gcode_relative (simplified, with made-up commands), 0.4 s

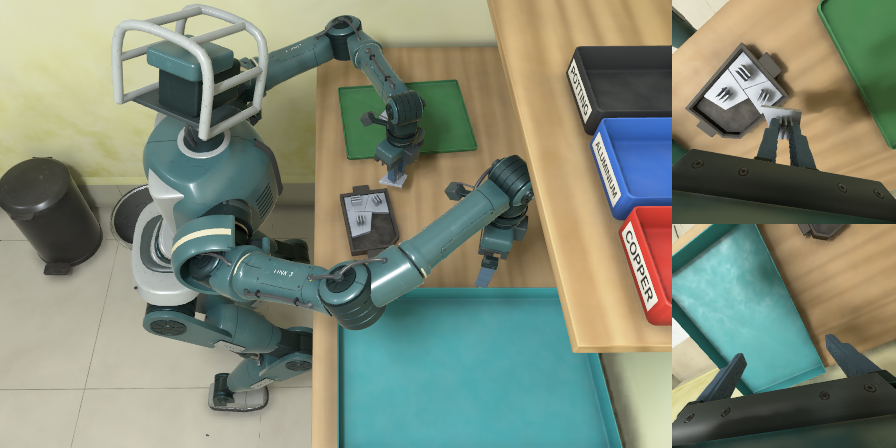R 531 -269 259, 0 0 -100, 35 94 0, 110. L 428 55 104, 0 0 -100, 78 63 0, 16. Base. Camera 210 -811 1183, 5 56 -82, 100 -9 0

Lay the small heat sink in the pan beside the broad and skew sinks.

T2 G91 G1 X-25.3 Y-46.7 Z-13.1 A0.0 B0.1 C23.0 S0.0
